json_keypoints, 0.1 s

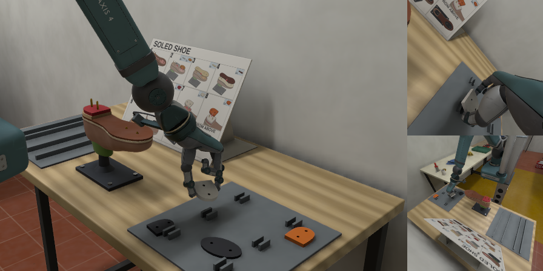R 283 486 850, 16 -10 -98, 18 98 -7, 28, tips 15 17 124, 15 76 125, 6 45 63. Base. Camera 892 -106 1306, -67 64 -37, 69 72 0
{"arm": {"points": [263.9, 497.8, 967.8, 278.8, 461.8, 851.7, 287.6, 509.3, 848.2], "thumb": [15.1, 16.9, 124.4], "index": [15.4, 75.9, 125.4], "middle": [6.3, 44.7, 62.8]}, "base": [0.0, 0.0, 0.000]}

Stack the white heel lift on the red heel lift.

{"arm": {"points": [282.7, 503.9, 982.7, 271.6, 467.3, 867.8, 284.0, 497.3, 861.8], "thumb": [16.2, 33.4, 121.5], "index": [16.8, 59.5, 122.3], "middle": [6.4, 44.8, 62.8]}, "base": [-0.1, 0.0, 0.001]}
